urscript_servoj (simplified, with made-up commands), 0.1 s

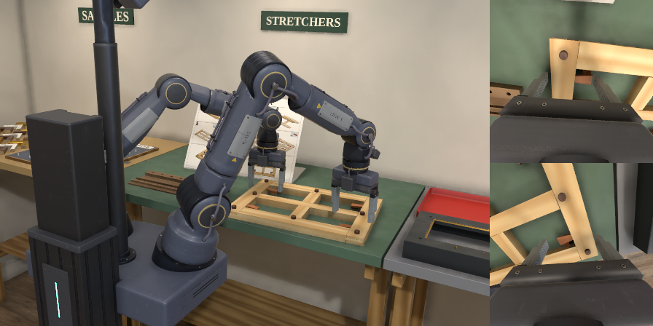R joints 34 8 -5 99 -16 58 -22, 344 -492 58, 6 -1 -100, -19 -98 0, 94. L joints -50 64 -16 58 -1 73 46, 482 -162 26, 0 0 -100, 9 -100 0, 91. Torso joints 453. Base. Camera -840 -816 560, 83 46 -30, 49 -87 2
right: servoj([0.5878, 0.1335, -0.0938, 1.7260, -0.2730, 1.0198, -0.3893])
right: rq_move(37)
left: servoj([-0.8706, 1.1132, -0.2821, 1.0112, -0.0158, 1.2663, 0.8108])
left: rq_move(43)
set_torso([0.453])
set_base([0.000, 0.000, 0.0000])

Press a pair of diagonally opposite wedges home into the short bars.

right: servoj([0.6058, 0.1791, -0.0815, 1.6852, -0.2889, 1.0617, -0.6171])
set_base([0.000, 0.000, -0.0001])
